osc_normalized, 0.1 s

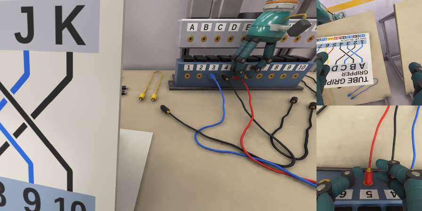R 541 -271 79, -1 6 -100, -11 99 6, 22, tips 0 -20 145, 12 19 147, -12 19 147. L 266 449 370, -1 1 -100, 30 95 1, 126, tips 0 75 145, 12 -74 147, -12 -74 147. Base. Head 0 36. Camera 196 0 201, 81 0 -58, 0 -100 0

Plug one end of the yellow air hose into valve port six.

[-0.045, 0.005, 0.042, -0.001, -0.003, -0.051, 0.65, 0.000, 0.000, 0.000, 0.000, 0.000, 0.000, 0.000, 0.000, 0.000, 0.000, 0.000, 0.000, 0.000, 0.000, 0.000, -1.00, 0.000, 0.000, 0.000, 0.000, 0.000, 0.000, 0.000, 0.000, 0.000, 0.000, 0.000, 0.000, 0.000, 0.000]
